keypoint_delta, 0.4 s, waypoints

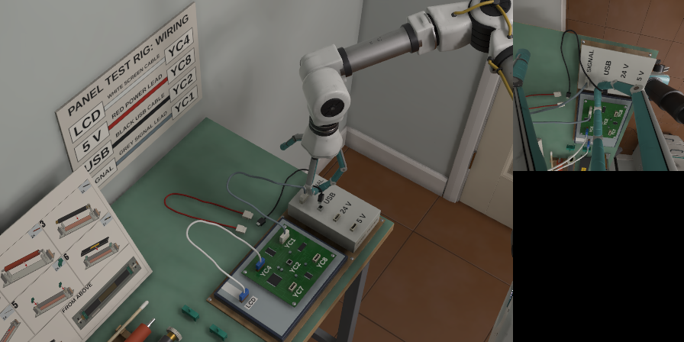R 139 1332 1031, 0 100 -1, 55 -1 -84, 81, tips 0 -132 181, 5 1 197, -4 0 197. Base. Camera 1437, 0 78 63, 100 0 0

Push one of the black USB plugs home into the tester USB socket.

R506492500501494499484504525t500500500i495499498m505499498 B500500500
